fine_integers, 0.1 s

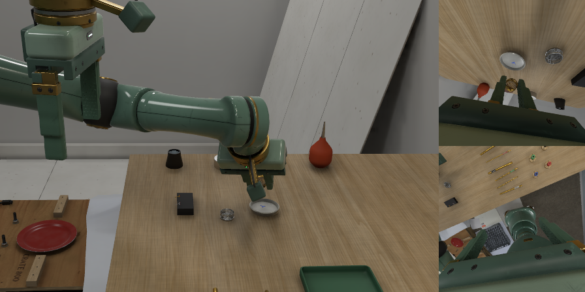R 407 41 279, 0 0 -100, 0 -100 0, 110. L 624 377 53, 17 59 -79, -99 12 -12, 25. Camera 617 -516 512, -7 91 -40, 100 9 3
40687,4133,27856,-31387,0,-50,11000,62398,37672,5308,-17186,18695,4581,2455

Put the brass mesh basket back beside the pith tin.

40653,4161,27864,-31404,0,-32,11000,61716,38517,5739,-18823,18162,3116,2117
